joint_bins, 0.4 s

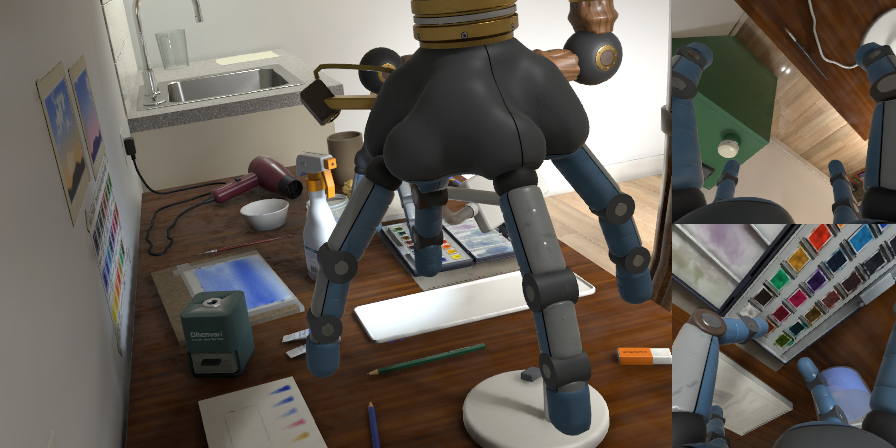R joints 17 -6 -17 107 -2 -101 2, 492 -221 34, 0 0 -100, 100 -3 0, 58, tips 0 -39 179, 143 0 159, 0 39 179, -144 0 159. L joints 2 62 69 72 -56 -99 24, 680 661 288, 0 0 -100, 0 -100 0, 195, tips 0 110 179, 110 0 179, 0 -110 179, -110 0 179. Torso joints 501. Base. Camera 848 1082 526, -17 -93 -34, -97 22 -12

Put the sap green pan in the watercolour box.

128 126 129 140 127 119 127 78 128 128 128 128 128 128 128 128 128 128 128 128 128 128 128 128 128 128 128 255 128 128 128 128 128 128 128 128 128 128 128 128 128 128 128 128
